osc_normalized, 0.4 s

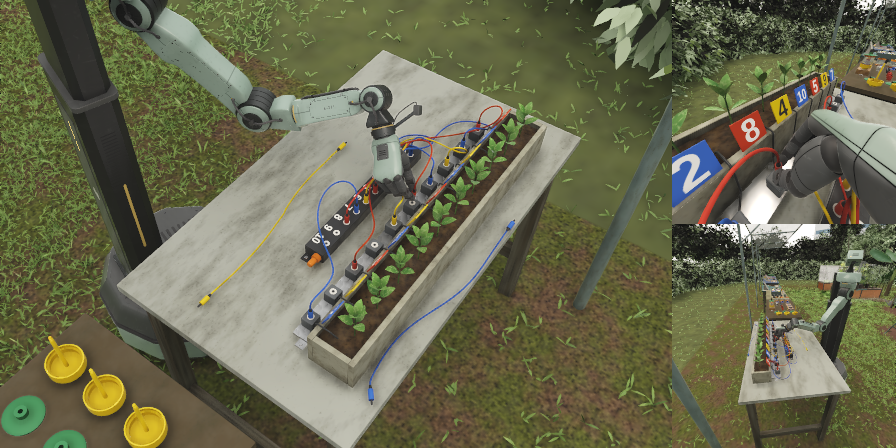R 488 -624 883, 34 -38 -86, -77 -63 -3, 0, tips 19 42 148, 22 69 150, 8 54 77, -14 51 68. Base. Camera -380 -1541 2270, 36 52 -77, 83 -56 0

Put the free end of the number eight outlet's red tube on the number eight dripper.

[-0.007, -0.002, -0.020, 0.032, -0.060, -0.001, 1.00, 0.000, 0.000, 0.000, 0.000, 0.000, 0.000, 0.000, 0.000, 0.000, 0.000, -0.006, 0.007, 0.000, 0.000, 0.000]
